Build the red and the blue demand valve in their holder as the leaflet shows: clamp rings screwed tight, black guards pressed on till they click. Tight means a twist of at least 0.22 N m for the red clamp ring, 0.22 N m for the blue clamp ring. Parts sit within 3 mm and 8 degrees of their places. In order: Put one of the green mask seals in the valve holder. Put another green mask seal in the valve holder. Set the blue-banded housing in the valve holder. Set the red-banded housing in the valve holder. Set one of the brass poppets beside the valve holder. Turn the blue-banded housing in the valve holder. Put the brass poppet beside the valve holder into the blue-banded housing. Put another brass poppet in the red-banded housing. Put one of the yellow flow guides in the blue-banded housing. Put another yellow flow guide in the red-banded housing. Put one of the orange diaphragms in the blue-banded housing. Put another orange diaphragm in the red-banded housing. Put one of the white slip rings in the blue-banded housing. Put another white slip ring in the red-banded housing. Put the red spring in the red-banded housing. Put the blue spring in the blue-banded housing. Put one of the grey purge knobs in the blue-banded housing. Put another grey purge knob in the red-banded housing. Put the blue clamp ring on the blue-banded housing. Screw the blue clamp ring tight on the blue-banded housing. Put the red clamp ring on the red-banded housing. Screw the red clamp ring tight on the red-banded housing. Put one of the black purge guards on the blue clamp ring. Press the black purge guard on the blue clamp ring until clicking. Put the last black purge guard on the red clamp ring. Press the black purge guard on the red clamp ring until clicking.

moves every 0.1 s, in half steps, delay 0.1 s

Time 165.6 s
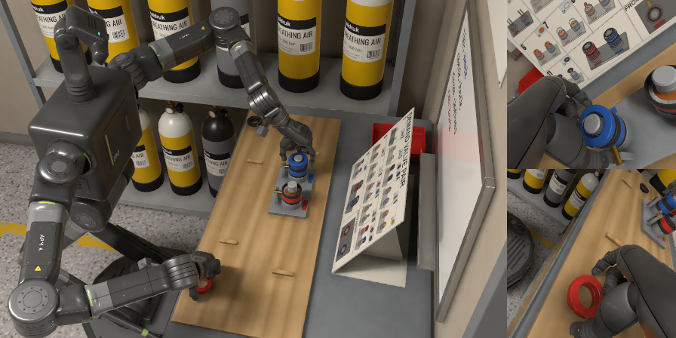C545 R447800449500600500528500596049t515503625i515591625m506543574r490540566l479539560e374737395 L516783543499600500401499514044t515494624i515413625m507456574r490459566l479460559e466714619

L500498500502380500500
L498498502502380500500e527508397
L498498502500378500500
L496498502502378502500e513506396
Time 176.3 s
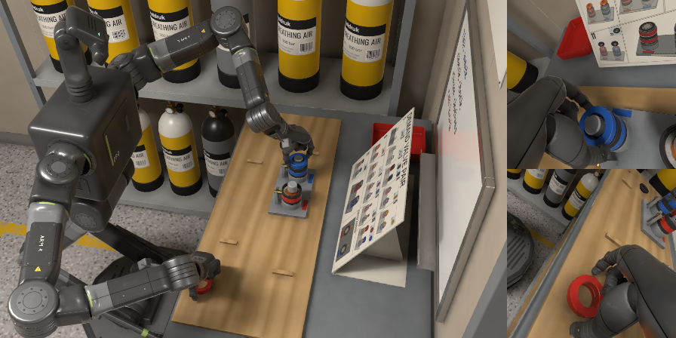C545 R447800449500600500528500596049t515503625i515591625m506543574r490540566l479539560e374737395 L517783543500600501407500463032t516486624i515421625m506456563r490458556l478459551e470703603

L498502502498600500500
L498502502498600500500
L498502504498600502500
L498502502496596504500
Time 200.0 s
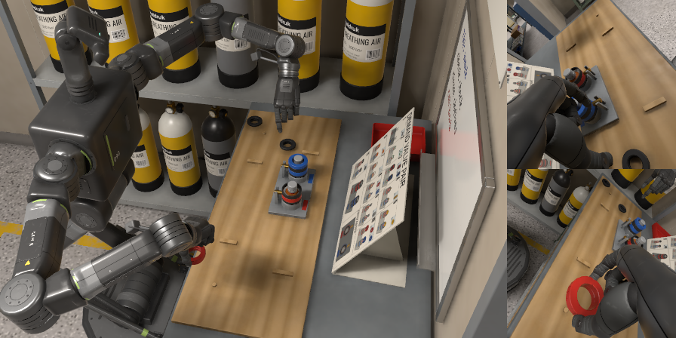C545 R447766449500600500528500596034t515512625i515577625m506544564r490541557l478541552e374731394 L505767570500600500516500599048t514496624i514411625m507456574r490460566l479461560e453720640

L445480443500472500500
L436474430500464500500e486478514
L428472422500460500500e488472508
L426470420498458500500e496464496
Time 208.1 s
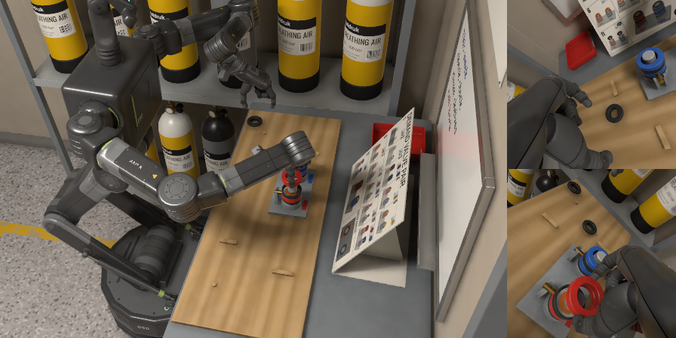C545 R511773516499600499507501600033t515512624i515577625m506544564r490542557l478541552e441735465 L489758579500600500400500504046t515495624i515412625m507456574r490460566l479461560e478722657

L509510526502468500500e496470500
L507512526500470500500e494470504
L507510526500472500500e494474504
L505512526500472500500e494474502
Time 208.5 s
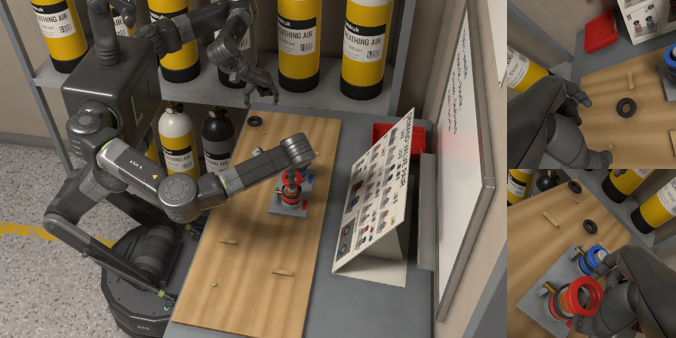C545 R511773516500600500507500600033t515512624i515577625m506544564r490542557l478541552e441735465 L491761584500600500402500482046t515495624i515412625m507456574r490460566l479461560e477717658

Re500498500 L503514526500472500500e494476502
Re500498500 L501512526500472498500e494472502
L497516528500474500500e492474502
L497512526500476500500e492472502
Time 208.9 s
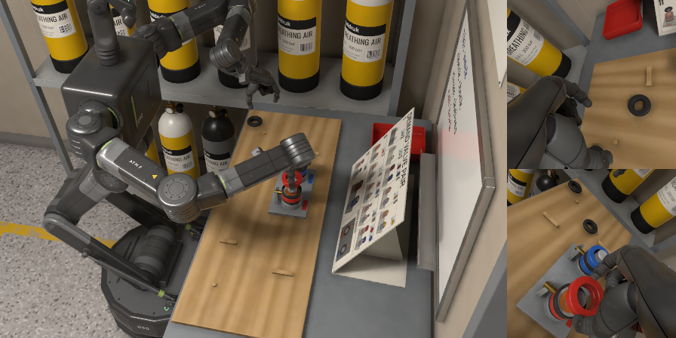C545 R510774516500600500507500600033t515512624i515577625m506544564r490542557l478541552e441735465 L492764590500600500407500463046t515495624i515412625m507456574r490460566l479461560e476712659

L497512526502476500500e494476498
L495512526502476500500e496480498
L493518526500478500500e494482502
L493514524500478500500e494478500
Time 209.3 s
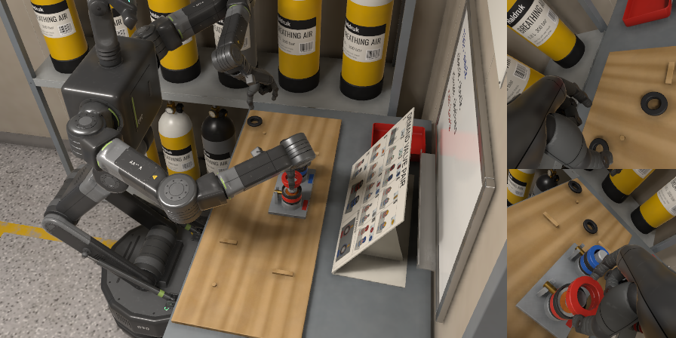C545 R510773516500600500507500600033t515512624i515577625m506544564r490542557l478541552e441736464 L491767595500600500415500448046t515495624i515412625m507456574r490460566l479461560e475707659

L491518524500480500500e494480500
L491514524500480500500e494484500
L489516524500482500500e496494502
L489516522500482500500e498496500
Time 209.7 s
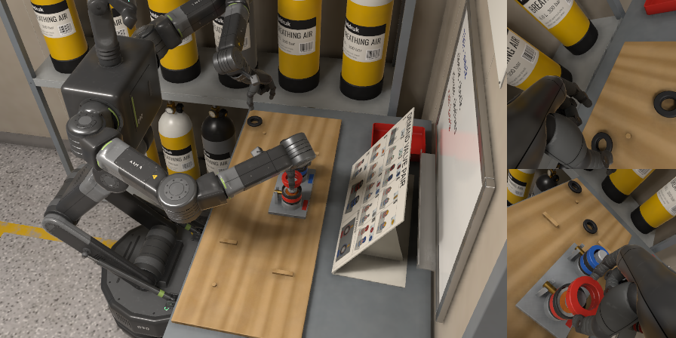C545 R511774516500600500507500600033t515512624i515577625m506544564r490542557l478541552e441735465 L490771600500600500423500436046t515495624i515412625m507456574r490460566l479461560e473703659

L487518522502484500500e500496500
L487518522502484500500e500498500
L488520520500484500500e500502502
L490520520500484500500
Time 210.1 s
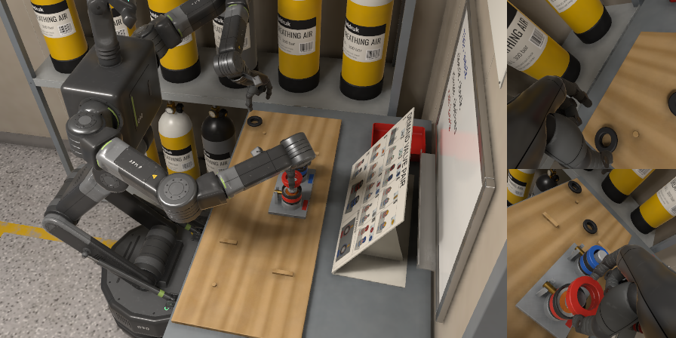C545 R510774516500600500507500600033t515512624i515577625m506544564r490542557l478541552e441735465 L488775604500600500431500428046t515495624i515412625m507456574r490460566l479461560e473702660

L490520520500486500500
L488520520500488500500
L488520518500488500500
L490522516500490500500
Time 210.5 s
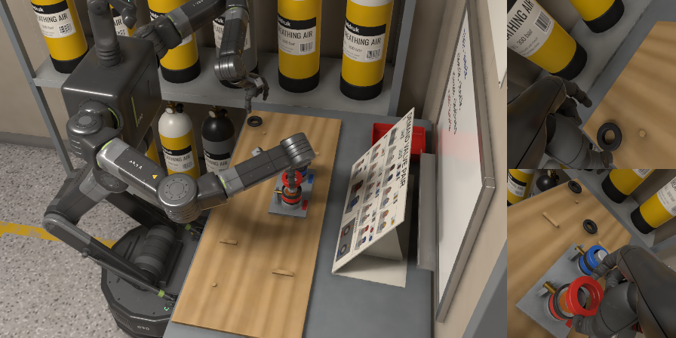C545 R511773516500600500507500600033t515512624i515577625m506544564r490542557l478541552e441735465 L486779608500600500438500422046t515495624i515412625m507456574r490460566l479461560e473704661

L490524514500490500500
L490526514500492500500
L490526512500492500500
L492526510500492500500
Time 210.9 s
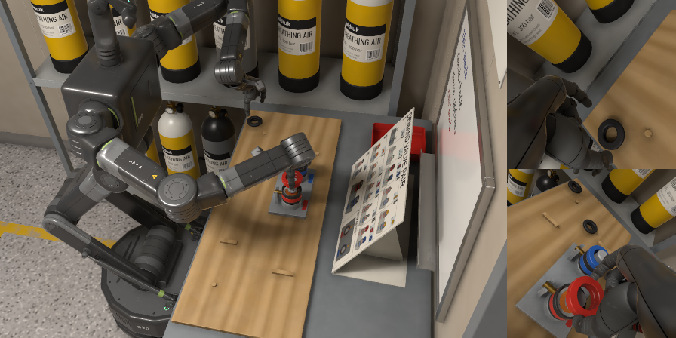C545 R511773516500600500507500600033t515512624i515577625m506544564r490542557l478541552e441735465 L485785611500600500443500418046t515495624i515412625m507456574r490460566l479461560e473708662

L492526508500492500500
L494526506
L496524504500496500500
L498520502
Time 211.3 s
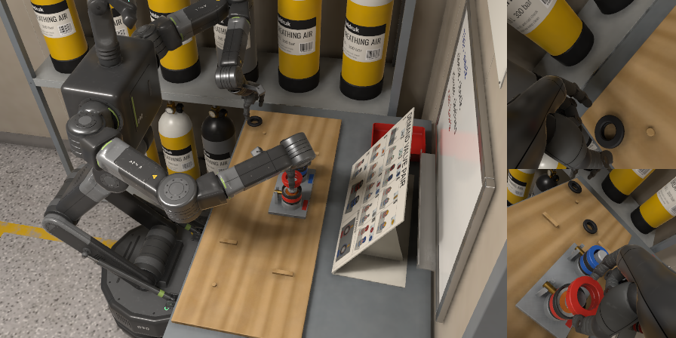C545 R511773516500600500507500600033t515512624i515577625m506544564r490542557l478541552e441735465 L484790613500600500447500415046t515495624i515412625m507456574r490460566l479461560e474711662

L498514502
L498508502500498498500
hold
L498500500
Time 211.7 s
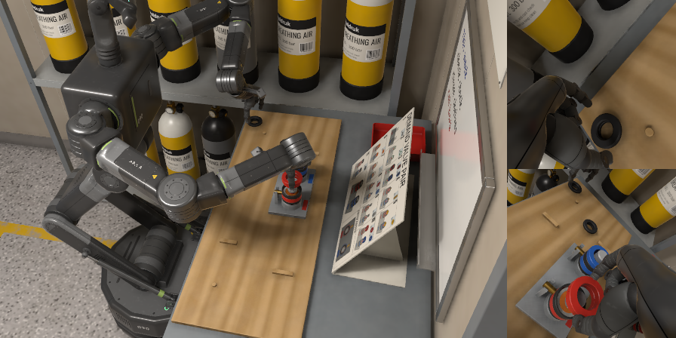C545 R511773516500600500507500600033t515512624i515577625m506544564r490542557l478541552e441735465 L484793613500600500448500414046t515495624i515412625m507456574r490460566l479461560e475714662

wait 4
L496498498
Le502490492
hold
L498496500
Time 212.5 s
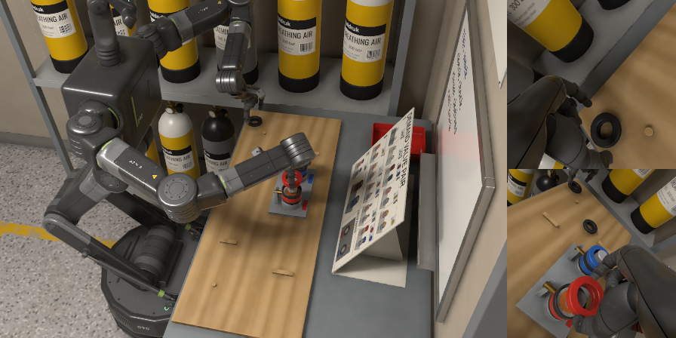C545 R511774516500600500507500600033t515512624i515577625m506544564r490542557l478541552e441735465 L483794613500600500449500414046t515495624i515412625m507456574r490460566l479461560e475713661

hold
hold
R498502502 L498504502
R498510504 L498512502500502500500
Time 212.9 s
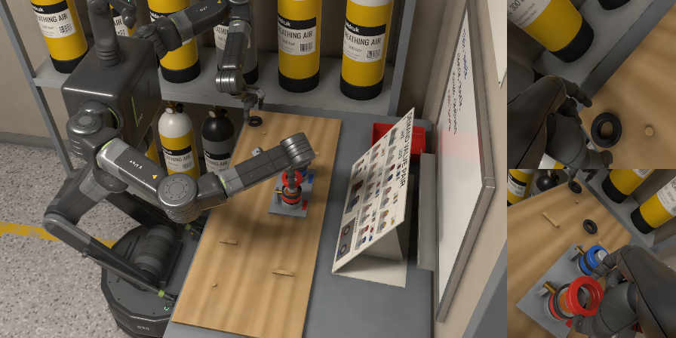C545 R511773516500600500507500600033t515512624i515577625m506544564r490542557l478541552e441735465 L483793613500600500449500414046t515495624i515412625m507456574r490460566l479461560e475713661

R498516504 L500520502
R498520502500502500500 L500522502
R498522500 L498522502
R496522500 L498520500
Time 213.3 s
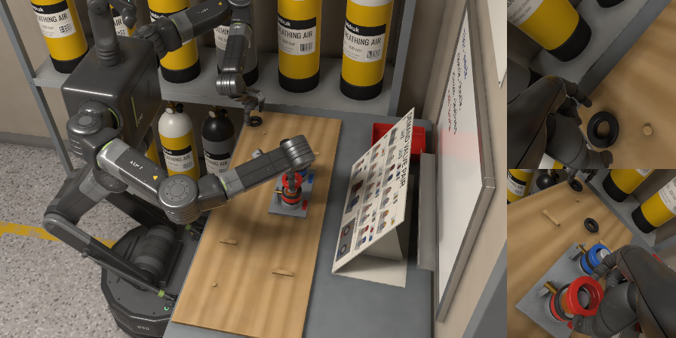C545 R511777517500600500508500600033t515512624i515577625m506544564r490542557l478541552e441737465 L484797613500600500448500415046t515495624i515412625m507456574r490460566l479461560e476715660

R496518500 L498516500
R498514500 L498510500
R498512500 L498504500
R498508500
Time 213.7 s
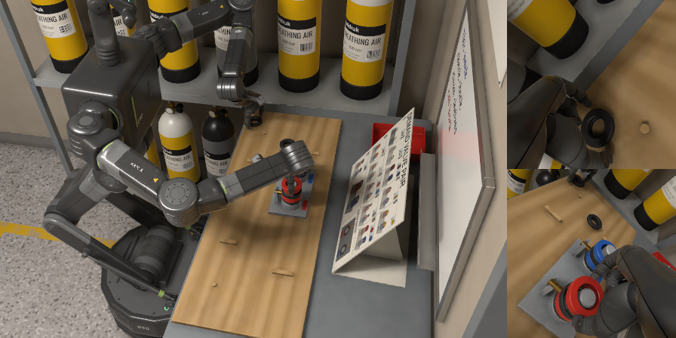C545 R510781517500600500508500600033t515512624i515577625m506544564r490542557l478541552e441739465 L484801613500600500448500415046t515495624i515412625m507456574r490460566l479461560e476717660

hold
Rt499507500
hold
hold
R498500500500508500500t500509499i501492499
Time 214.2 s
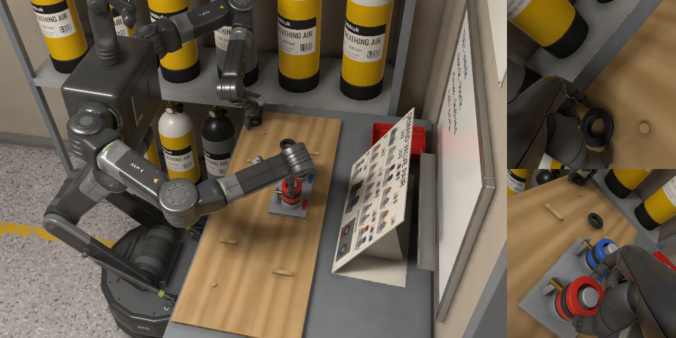C545 R510782517500600500508500600034t515512625i515577625m506544564r490542557l478541552e441740465 L484801613500600500448500415046t515495624i515412625m507456574r490460566l479461560e477717660

R500500500500526500500i501491499m500500499r500501499
R500500498500550500500l500500499
R500500498498576500500
R498502498498594500500
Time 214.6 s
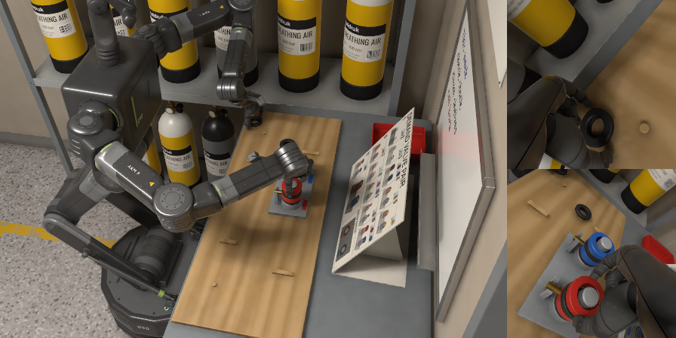C545 R511782517499600499532501595033t515512624i516577625m506544563r490543557l478541551e438740462 L484801613500600500448500415046t515495624i515412625m507456574r490460566l479461560e477717660

R498500498500600498500
R498500498500600498500
R498500498500600498500
R498502498500600500500
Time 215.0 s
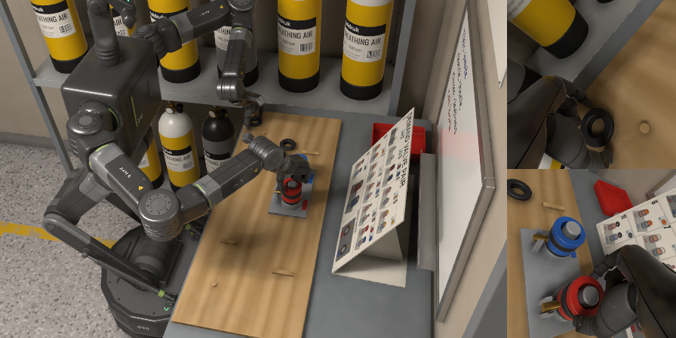C545 R511782517500600499584501554033t515512624i516577625m506544563r490543557l478541551e431738454 L483801613500600500448500415046t515495624i515412625m507456574r490460566l479461560e476717660

R498502498500602500500
R498500498500602500500
R498500498500602500500
R498502498500602500500
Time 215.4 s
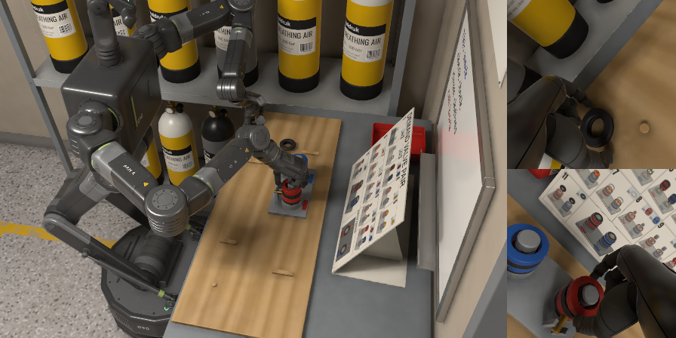C545 R511782516500600500599500488033t514512624i516577625m506544563r490543557l478541551e434737457 L484801613500600500448500415046t515495624i515412625m507456574r490460566l479461560e477717660

R498502498498602502500
R498502498498602502500
R496500498498600502500
R496500498500602502500t503509500i500492499m500501499r500500499l500501500
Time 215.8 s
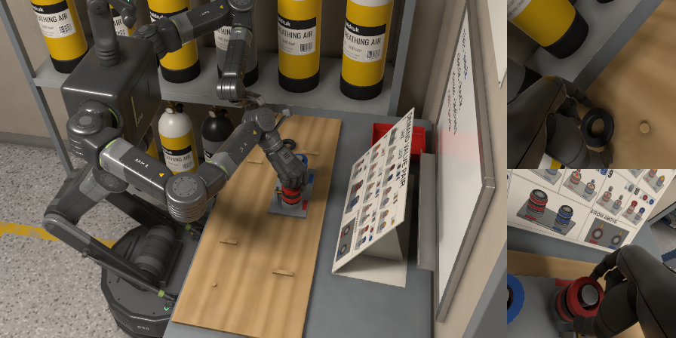C545 R511782516501600501568500427034t514512624i516576625m506544563r490543557l478541551e444740469 L484801613500600500448500415046t515495624i515412625m507456574r490460566l479461560e477717660

R494502500500602502500
R494502502500598502500
R494500500498582502500
R496498500500560502500
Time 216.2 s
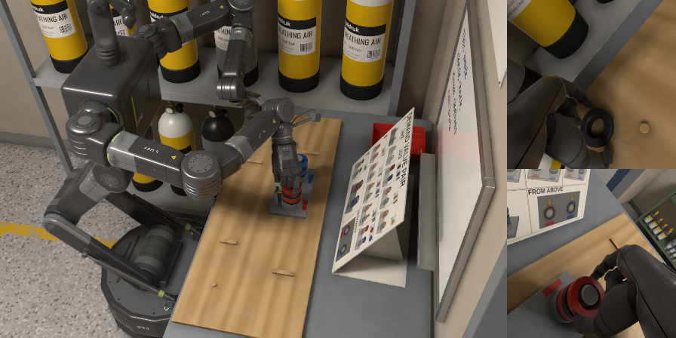C545 R511783516501600501508500400034t515512624i515576625m506545562r490543556l478542551e452736483 L484801613500600500448500415046t515495624i515412625m507456574r490460566l479461560e477717660

R496500500500532502500
R496500500500514502500
hold
hold
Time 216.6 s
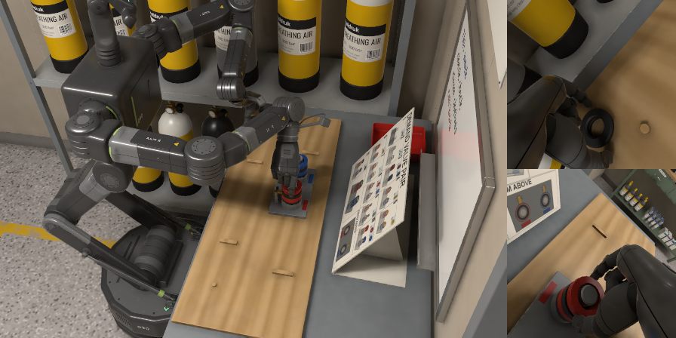C545 R510783516501600500487500401034t515512624i515577625m506545562r490543556l478542551e455729489 L484801613500600500448500415046t515495624i515412625m507456574r490460566l479461560e477717660

hold
R498500500502498502500t501505500i501496500e500484502
R498500500502494502500t499500500i500499500e500478500
R496498502500486502500t500499500i500501500e498474496
